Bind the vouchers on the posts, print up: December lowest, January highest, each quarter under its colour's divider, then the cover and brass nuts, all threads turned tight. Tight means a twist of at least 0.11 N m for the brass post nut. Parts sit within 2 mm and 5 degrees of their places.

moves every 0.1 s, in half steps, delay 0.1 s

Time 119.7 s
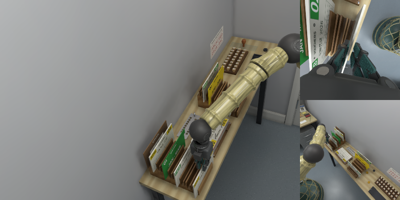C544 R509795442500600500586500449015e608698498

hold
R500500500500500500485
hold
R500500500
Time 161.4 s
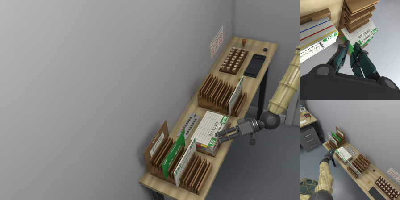C544 R533794475405529488485425435015e662701537

R448464471544446471500
R448464471544446473500
R447466469544446473500
R446468472544446473500
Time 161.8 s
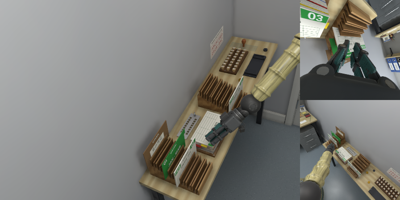C544 R521787468424555466505453412015e658687524

R446468472544446471500
R449468473542446471500
R449470473542446473500
R449472473544446473500
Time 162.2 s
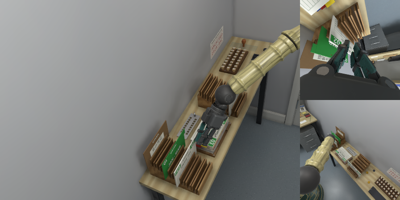C544 R510780462453580463536479409015e643686516

R448476471544446473500
R448480471544446473500
R449496475542448473500
R452512477541452476500
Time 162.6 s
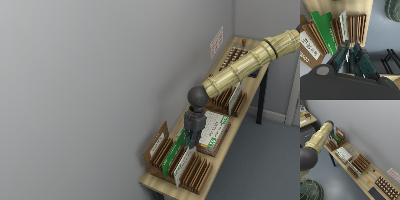C544 R498774457483596480568496427015e620686498

R464528483530464483500
R480532489518480491500
R495524497507492496500
hold
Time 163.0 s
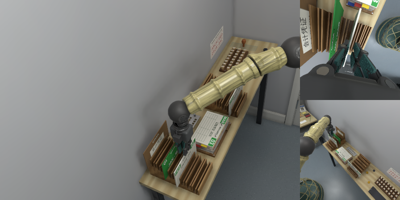C544 R490778453499600499585500448015e604691482

R500502500
hold
hold
hold
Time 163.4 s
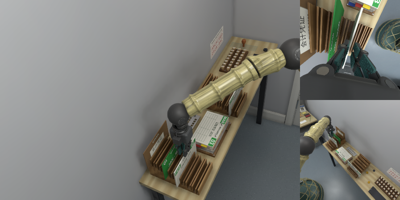C544 R490780453500600500586500449015e603691482

R500510500
R500522500
R500534500
R500538500
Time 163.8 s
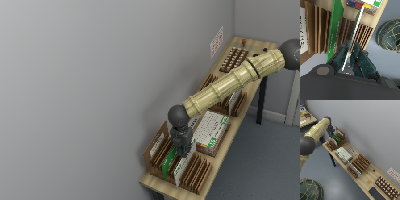C544 R490783453500600500586500448015e603692482

R500530500
R500518500e496510509
R499508498e500506508
R502502499500500500485
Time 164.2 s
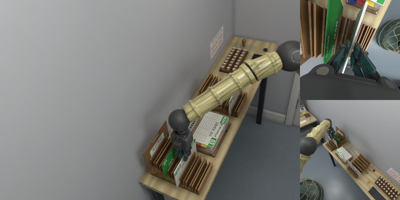C544 R490789453500600500586500448015e601694483

hold
hold
hold
R500496500
R499476498
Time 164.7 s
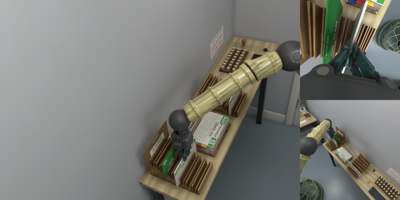C544 R490789453500600500586500449004e601694483

R500450500499502502500
R507416504493508504500
R515398510486516508500
R531412520473534516500
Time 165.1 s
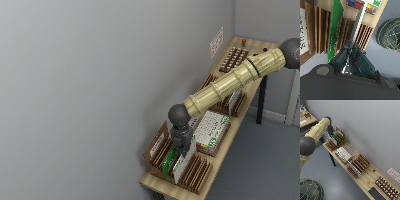C544 R491779453499600498585500447005e605691484

R544444529461546524500e604476595
R550474536454550528500
R551492539452552528500
R550502536452554528500
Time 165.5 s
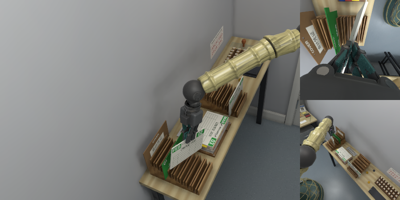C544 R499765459479595476565496424005e625684501

R548506536454554528500
R550512542453554526500
R550516542451554527500
R549518540452554528500
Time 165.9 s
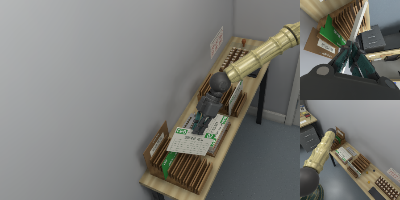C544 R509766468447575461533476409005e650686519

R547518541454552528500
R545518541456552527500
R546520543456554527500
R543522542456554527500
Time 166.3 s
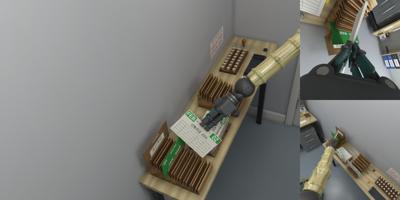C544 R519770477419547466504447415005e669690530

R541524542454552528500
R540528545454552528500
R539532547456554527500
R536536544456554529500
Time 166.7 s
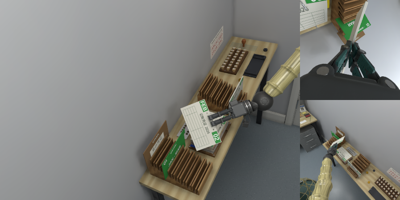C544 R529775487403521491488420441005e676701539

R533542542456554529500
R531554541454554530500
R526564532456552529500
R515580515463544523500
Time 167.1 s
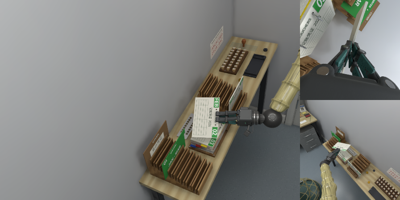C544 R537785497404505528489403477005e669719549

R503590497472534518500
R495574491485520513500
R493550492495508506500
R496524493
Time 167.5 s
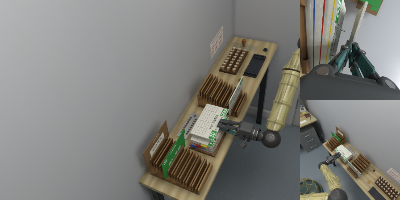C544 R539802499414501551499400500005e649737550

R496508495
R497500497
hold
hold
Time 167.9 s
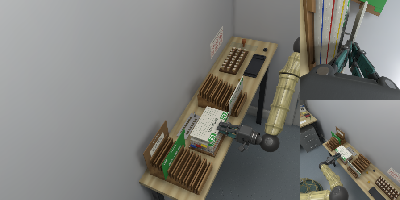C544 R539805498415500552500400500005e646739550

R500502500498500499500
R501506502496498495500
R500514500496498493500
R500520500496500493500
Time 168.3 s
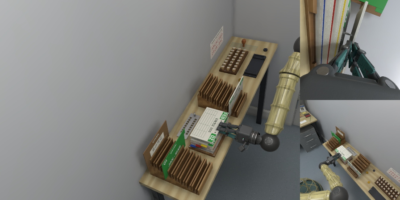C544 R539806498414503551498400502005e647739550

R499516498496500495500
hold
hold
R500498500
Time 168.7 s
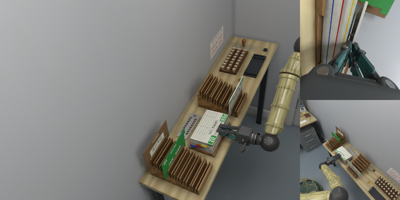C544 R539809498414507551494400504005e647739550

R500498500500500500510
R500494500500500500509
R505490496
R529494483502498499500
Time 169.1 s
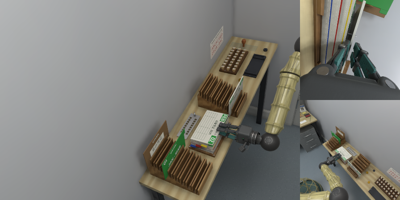C544 R539808498414507551494400504015e648739550

R557494473507494496500
R564486484518478491500
R557478502529462483500
R542474517534458480500
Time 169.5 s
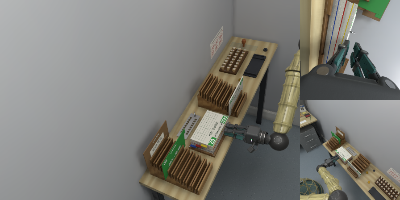C544 R548807494411507545490401497015e656735552

R526476524534458480500
R516478527532460480500
R516478533529462479500e640480495
R514478535531460478500e631490491
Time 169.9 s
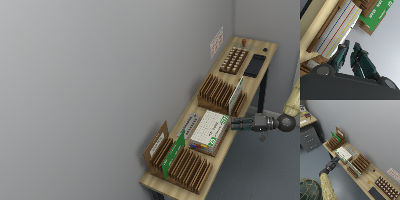C544 R555802499402513518482407468015e686725553

R512478536532458480500e610484483
R509476537534458480500e589476478
R509474539535456477500e568470474
R510474541537454477500e555484482
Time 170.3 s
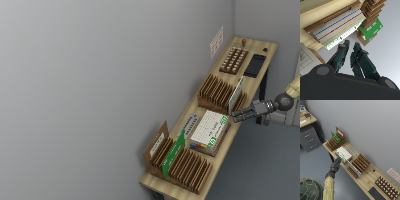C544 R558797507404526493483421441015e710723551

R510476543537452477500e547518497
R509476545537452477500e532544510
R510476549538452474500e515542515
R510476549542452473500
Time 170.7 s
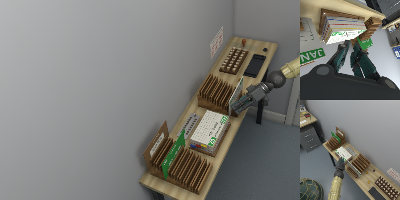C544 R560791516416546470498443418015e721725550

R510472549542448473500
R508472550542446473500
R509474552544444473500
R508474550544444473500
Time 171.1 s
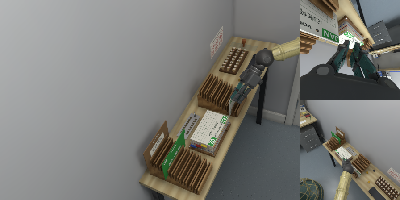C544 R563786528441571461523469408015e715725551

R508474550544444473500
R506478550544446473500
R507484552544446473500
R507492552544446473500e429452477
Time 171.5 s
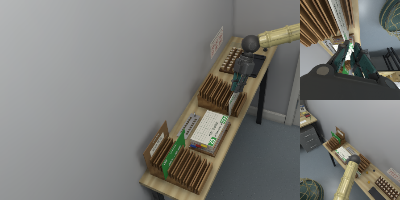C544 R565780540472591470557491418015e700712547

R506508550543448475500
R506524542538456479500
R503532524525470485500
R499530511514484492500
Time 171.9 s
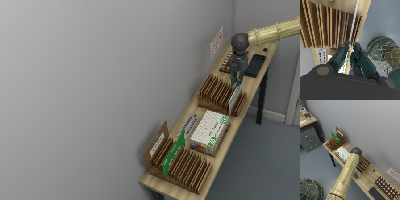C544 R567781552496600494582500443015e688704542

R499518502
R499506498
hold
hold
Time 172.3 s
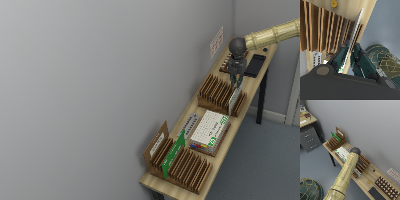C544 R568785554500600500586500449015e685703542

hold
hold
R499500498
hold
R499500498
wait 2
R499510498500502500500
